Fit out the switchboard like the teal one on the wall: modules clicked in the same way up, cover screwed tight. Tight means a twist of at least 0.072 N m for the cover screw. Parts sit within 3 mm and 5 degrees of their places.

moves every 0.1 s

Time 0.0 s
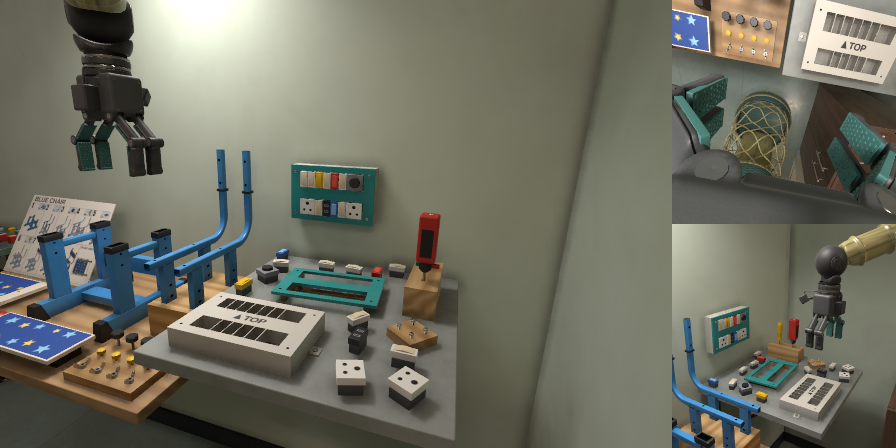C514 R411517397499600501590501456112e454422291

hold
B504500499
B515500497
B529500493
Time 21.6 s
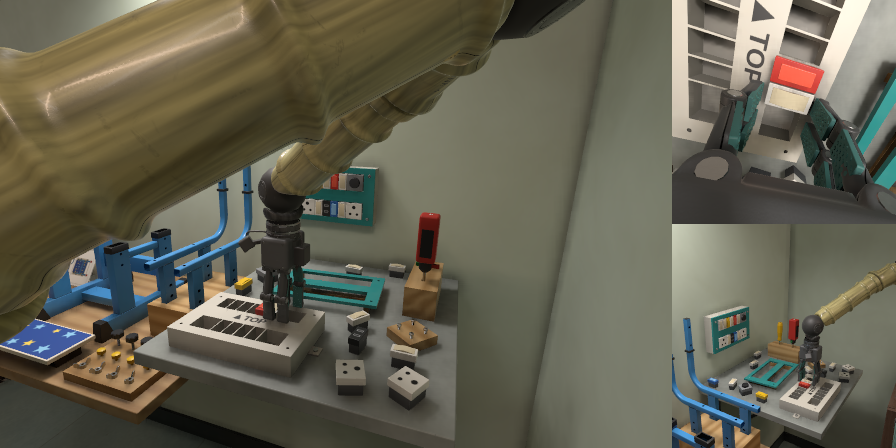C514 R475582411499600502534499594054e527468317

R500496500
R503483501499502500500
R512472502499506500500
R533478506500517500500e502497482
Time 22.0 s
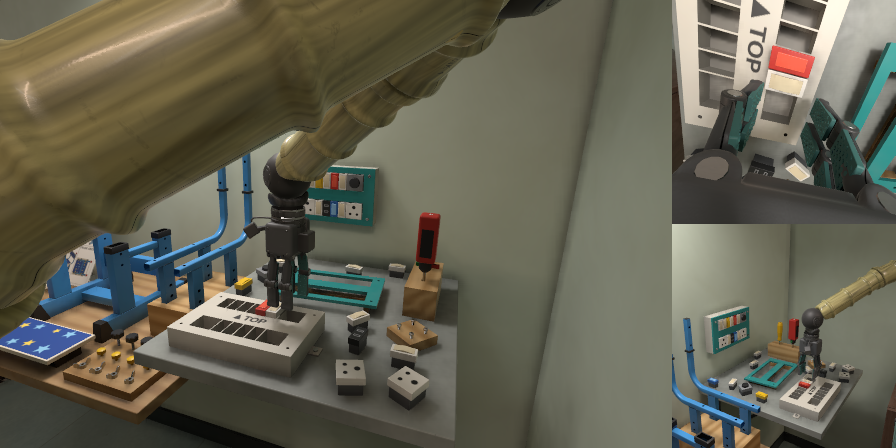C514 R479574412499600501540499592054e526465314

R554491510500527500500e506504483
R564501512499532500500e507508489
R562505512499531500500
R546511509500523499500
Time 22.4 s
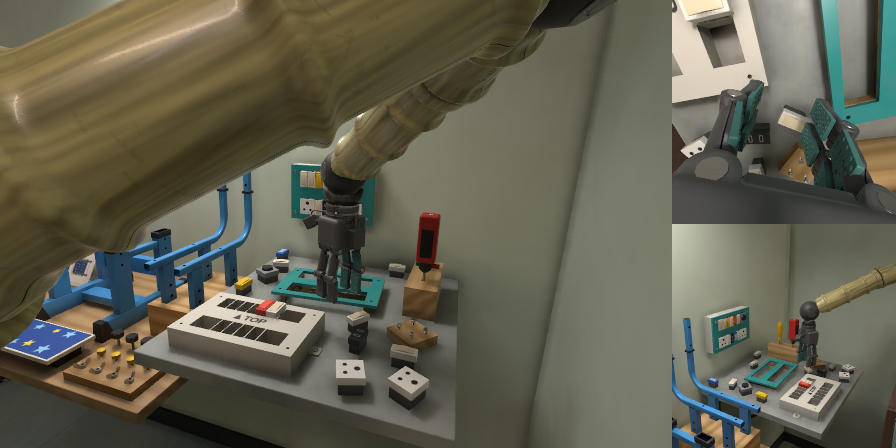C514 R505575416498600501576501565054e529468309

R529514505500515499500
R514510503500508499500
hold
hold
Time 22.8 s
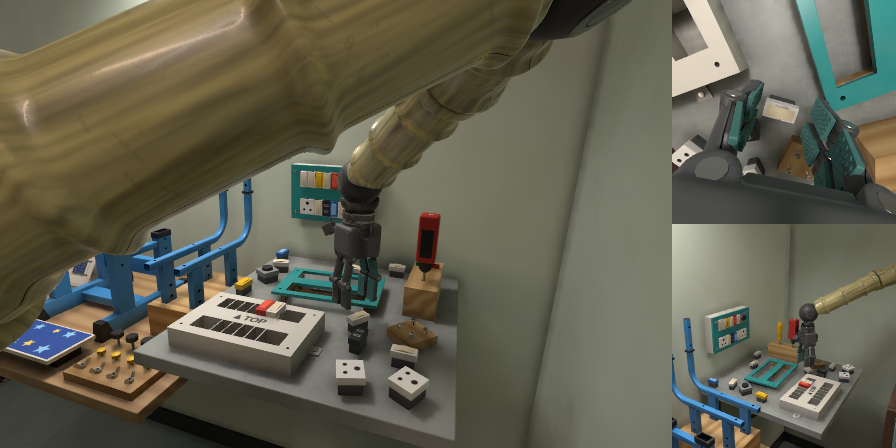C514 R510578417499600501582500558054e529469310

hold
hold
hold
R499501500
hold
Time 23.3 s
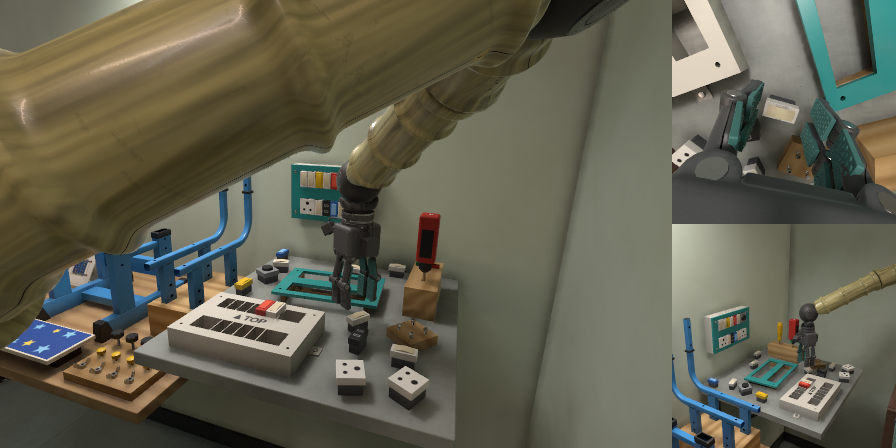C514 R510579417499600501582500558054e529469310

hold
hold
R499507500
R499515500e503508505
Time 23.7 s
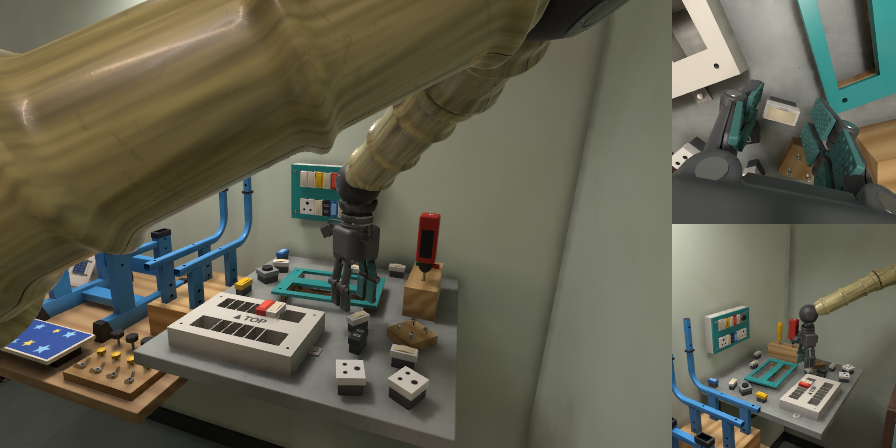C514 R510581417499600501582500558054e529469310

R500520500
R500520500
R500512501
R499505500
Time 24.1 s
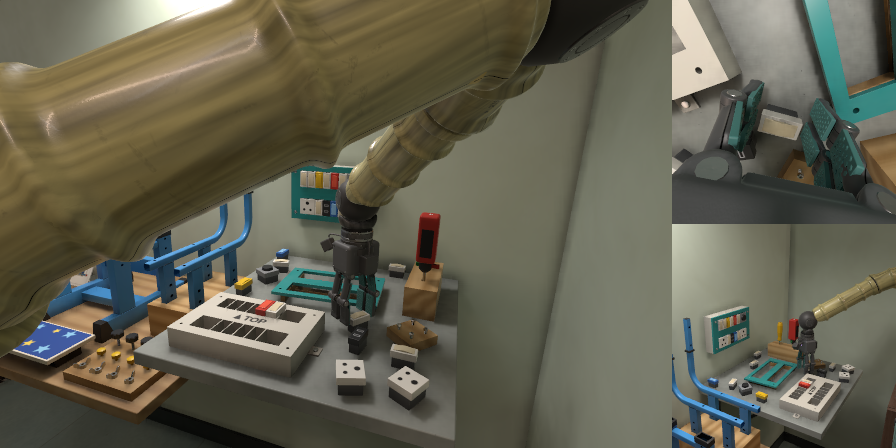C514 R510587418499600501582500558054e530472313

hold
hold
R500500500500500500482
hold
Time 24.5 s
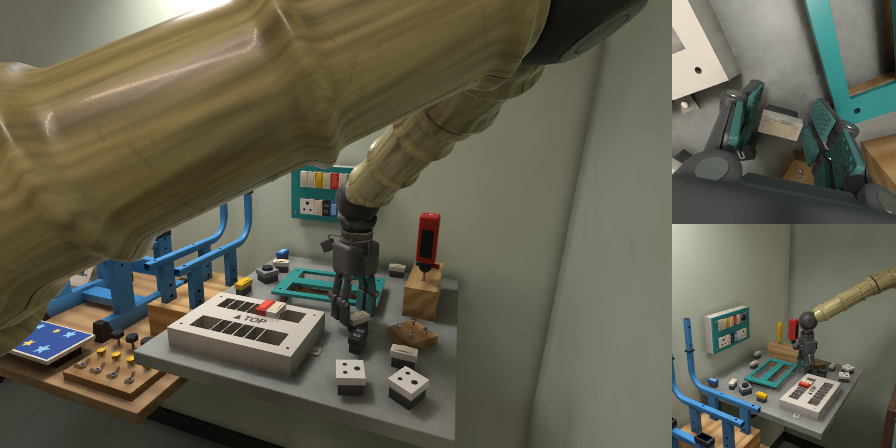C514 R510588417499600501582500558049e530473313

hold
hold
hold
hold
R499484500
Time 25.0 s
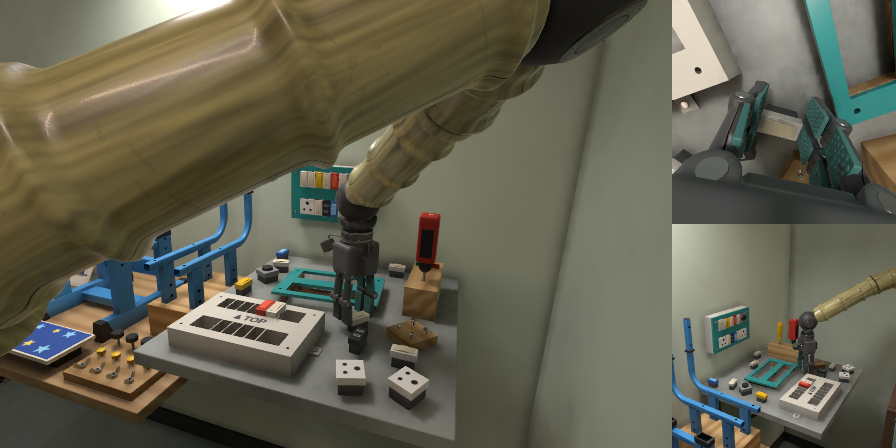C514 R510587417499600501582500558044e530473313

R496467500500499500490e497489489
R483456500500494500500e494484489
R468458500500490500500e491482494
R453472501500485499500e489483505
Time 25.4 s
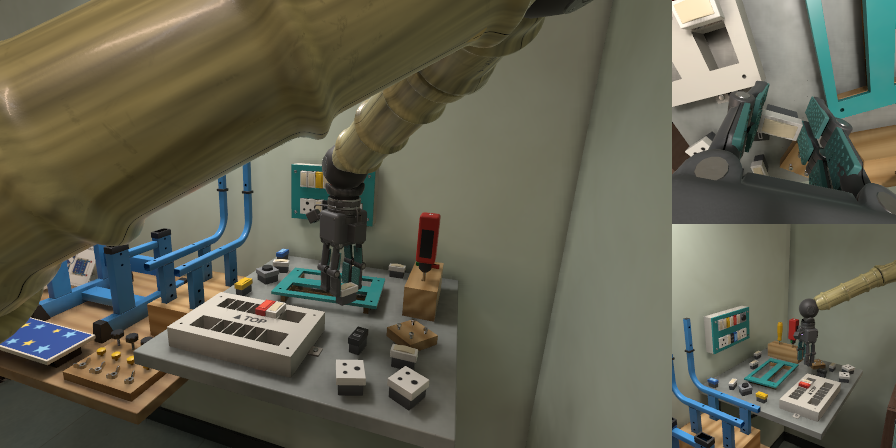C514 R501570417500600502575499566044e528466309

R442488501500481500500e490488515
R437498501499479500500e490491522
R436500500499479501500
R437502500500480501500
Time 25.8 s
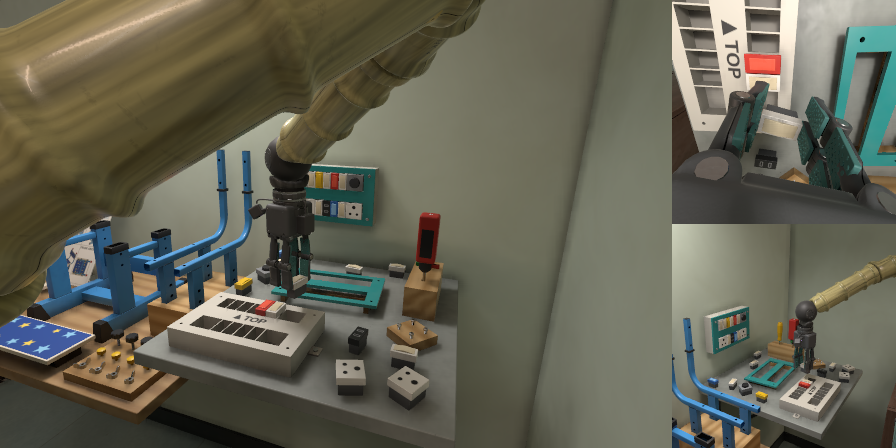C514 R474569417500600500552500586044e523461318

R441503500500481501500e487494528
R453508500500485501500e490499525
R468511501500489501500e494502520
R484508501
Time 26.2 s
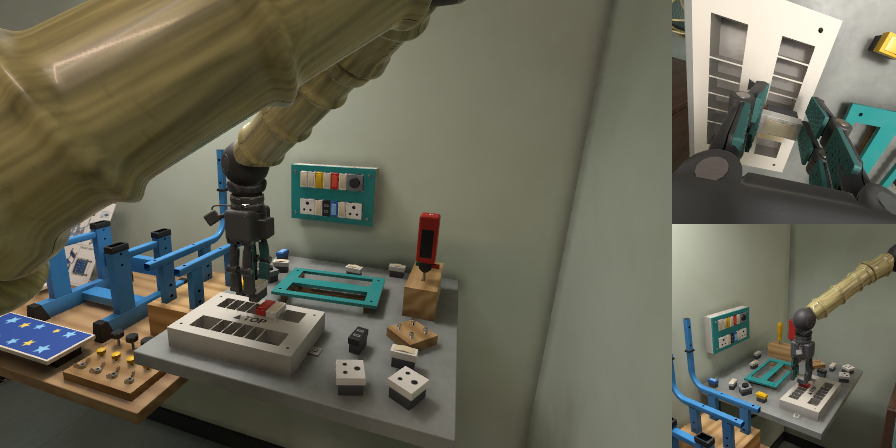C514 R456572417500600501533500594044e517459328

hold
hold
hold
hold
hold
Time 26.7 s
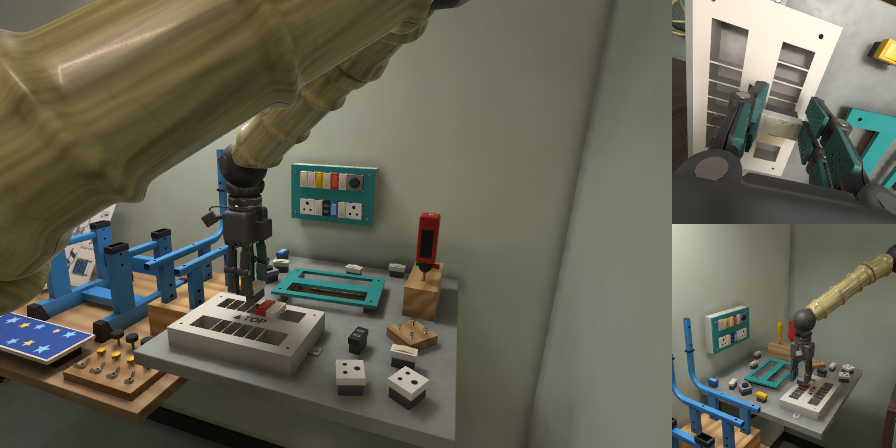C514 R456572417499600501534500594044e517459329

R500504499
R500510499
R500513500
R499513501
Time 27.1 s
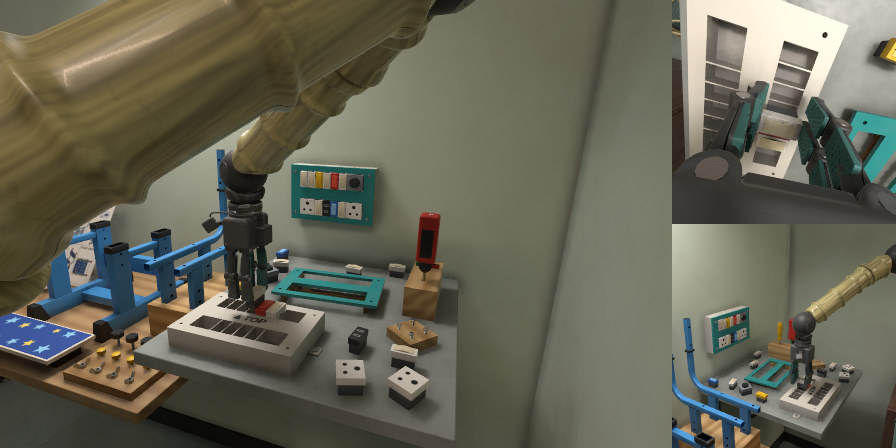C514 R456575417499600500534500594044e517460331

R499513501
R500514500
R500516500e503509507
R500519500
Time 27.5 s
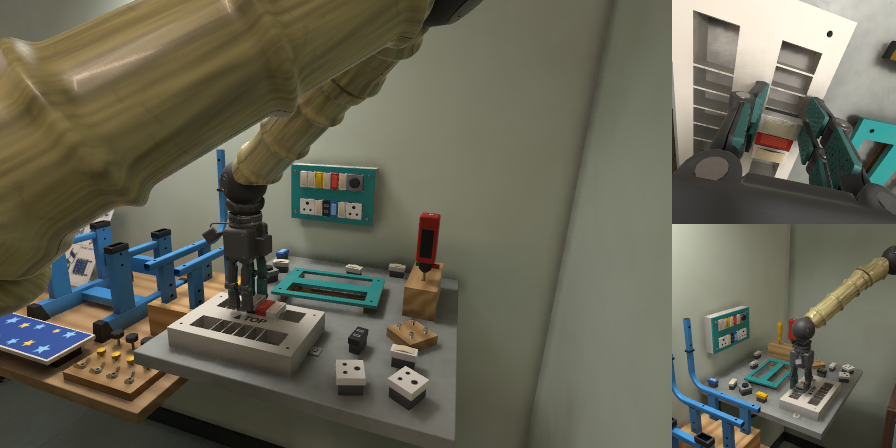C514 R456581417499600501534499594044e518462334

R500516500
hold
R500506499
R500501499
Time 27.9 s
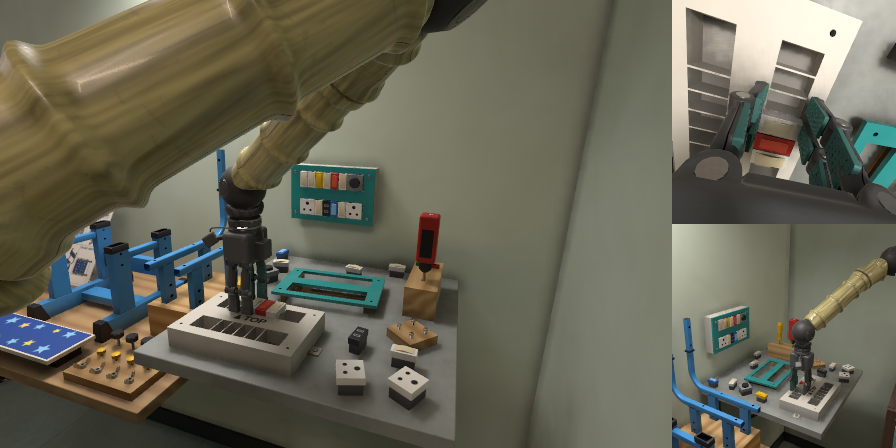C514 R456583417500600501534499594044e517463335

R500500499
hold
hold
R500500500500499500510
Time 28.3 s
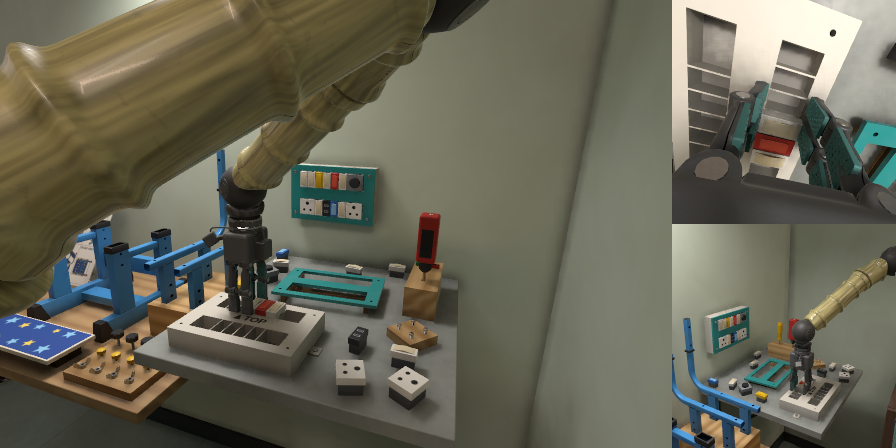C514 R456583417500600501534499594044e517463334

hold
R500500500500500501500
hold
R499492501
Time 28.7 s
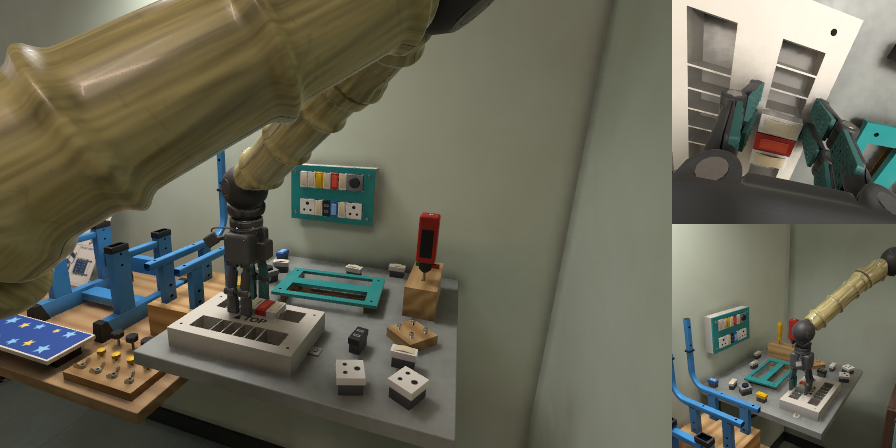C514 R456583417499600501533500594054e518463334

R499479502e499493492
R494474513500500499504e494492501
R486481532500501500500
R481491548500502500500
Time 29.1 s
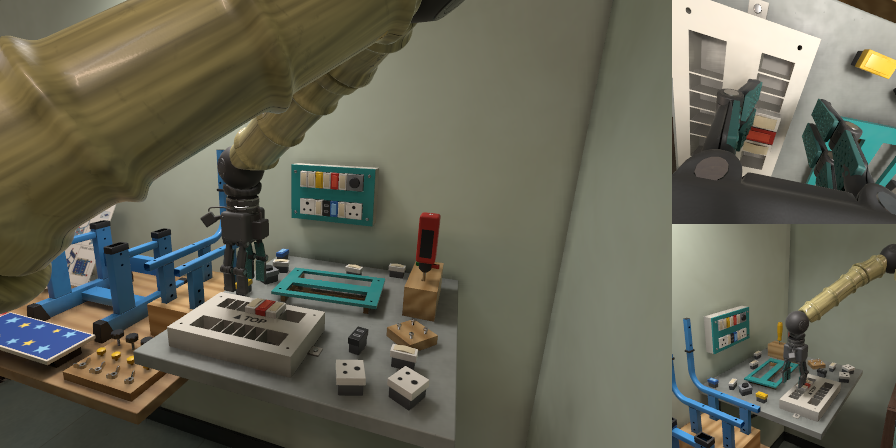C514 R452574426499600501534499594058e515460336

R478497555e475503548
R478501554500501500500e476508548
R479504552500502500500e476511546
R483509544e479512538
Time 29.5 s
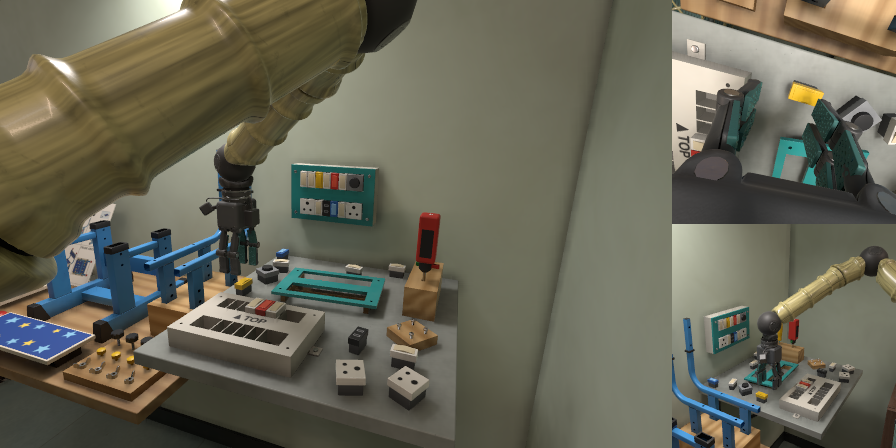C514 R443574449499600500536501593058e504463357

R487513532501501500500e485512528
R493512517
R498506506
hold
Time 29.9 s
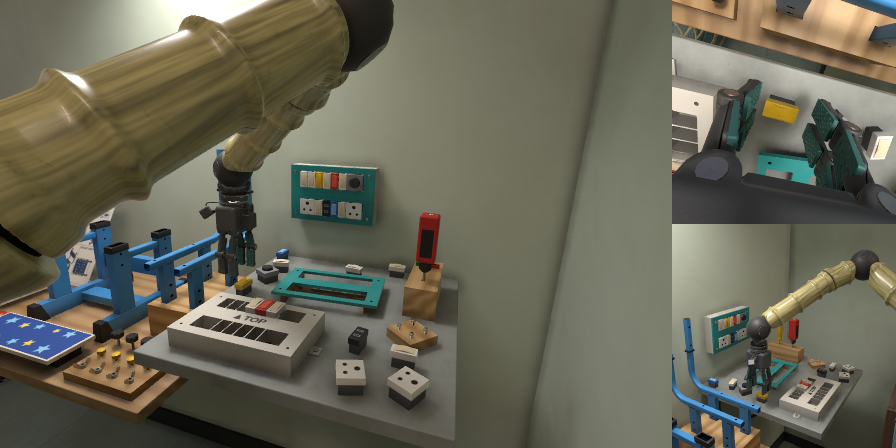C514 R441578456499600500537500593058e499467365

hold
hold
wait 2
R501500500
hold
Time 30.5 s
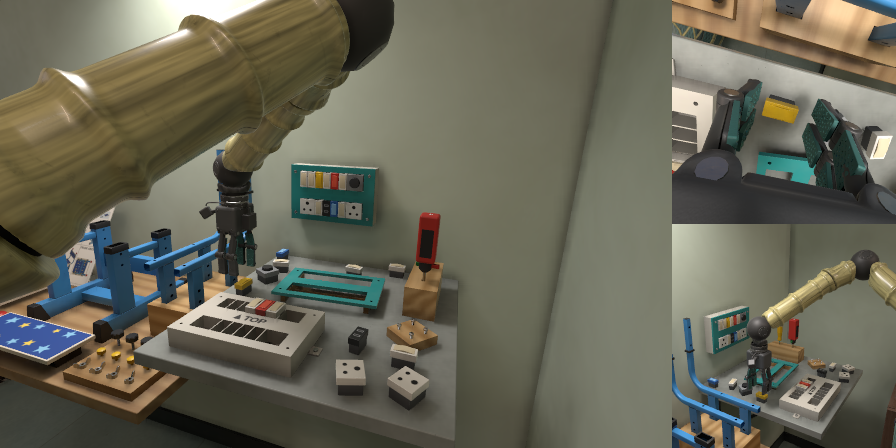C514 R441578456499600501537500593058e500467365

hold
hold
R499507500
R499516500
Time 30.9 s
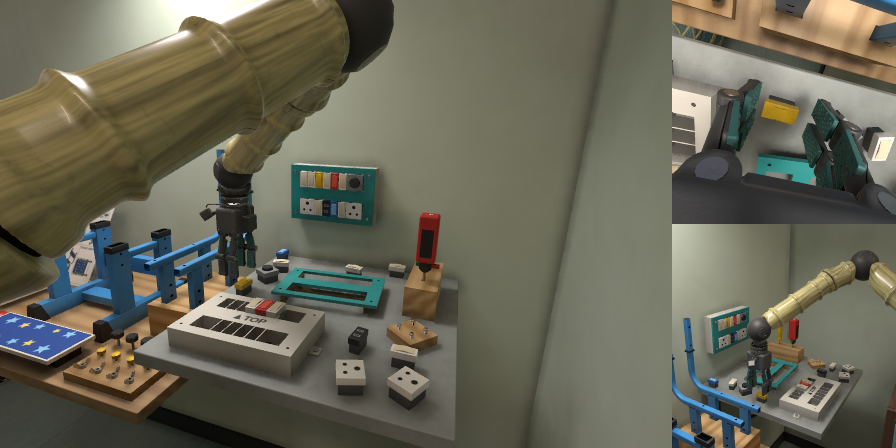C514 R441580456499600501537500593058e499467365

R500521500
R500519500
R500512500
hold
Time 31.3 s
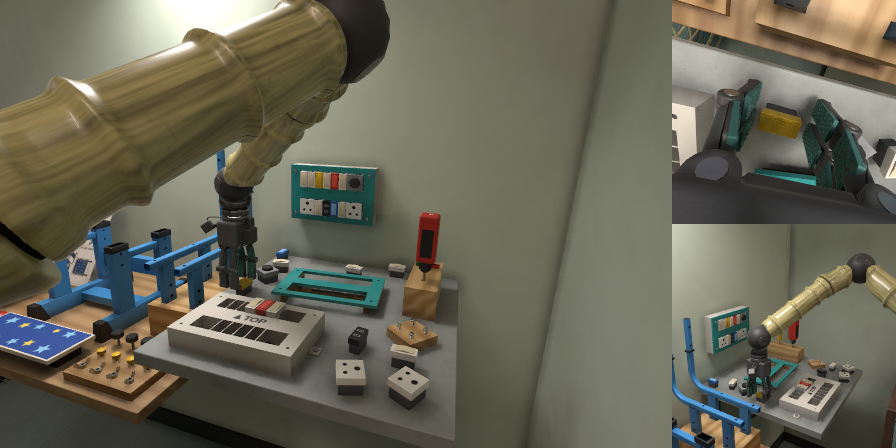C514 R441587456499600501537500593058e499470368

R500501500
R500500500500501500478e502503500
hold
R500500500500500500500
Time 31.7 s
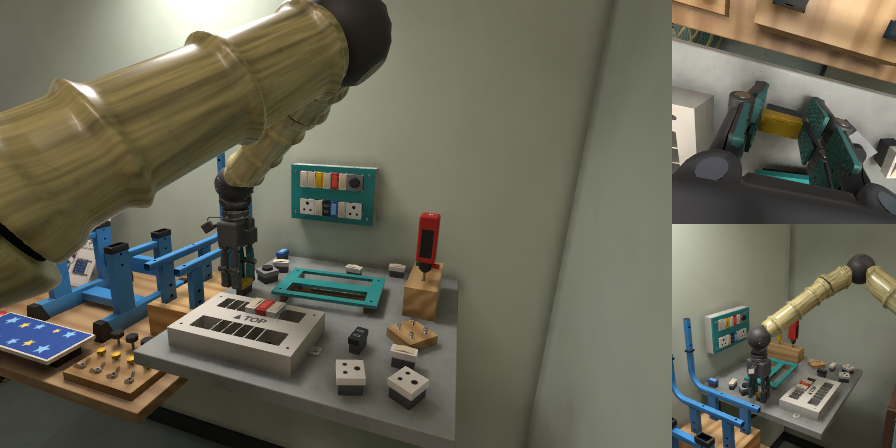C514 R441587456499600501538500593044e499471368

hold
hold
hold
R500485499
R500469497
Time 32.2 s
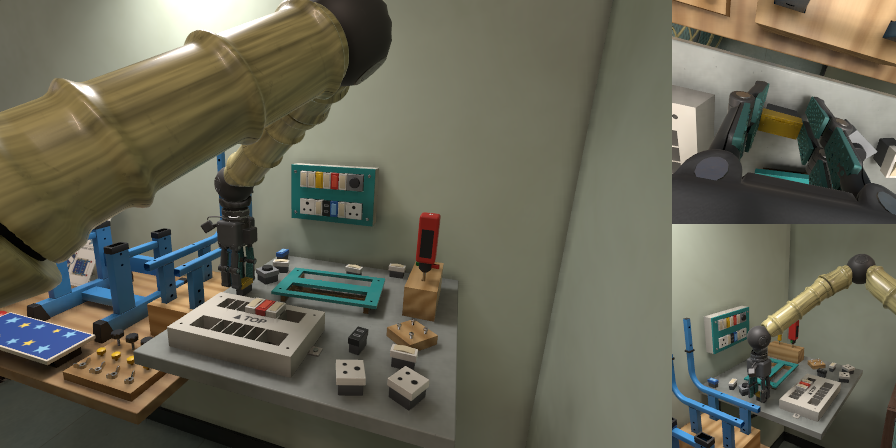C514 R441585456499600501537500593044e499469367

R503458486e506479476
R506458473500499500500e513479466
R511471458500498500500e518481459
R514487447499498500500e522486455
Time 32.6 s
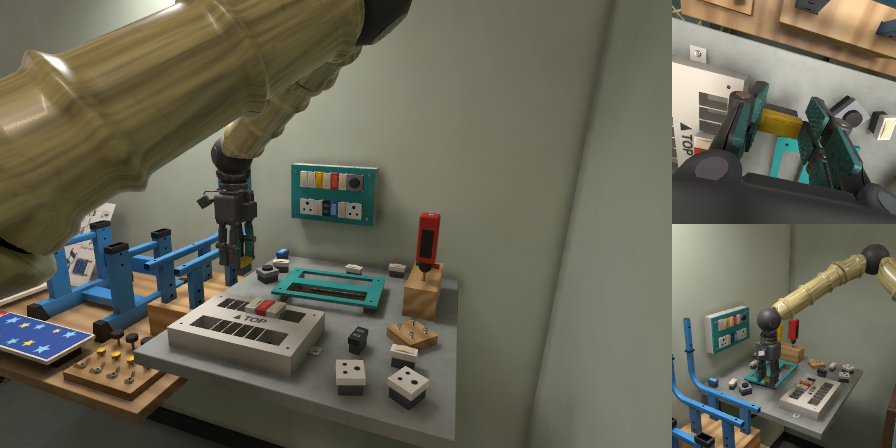C514 R444569445499600502536499593044e504460353

R514499443499498500500e523492455
R514504446499498500500e522496458
R511508457
R507510471499499500500
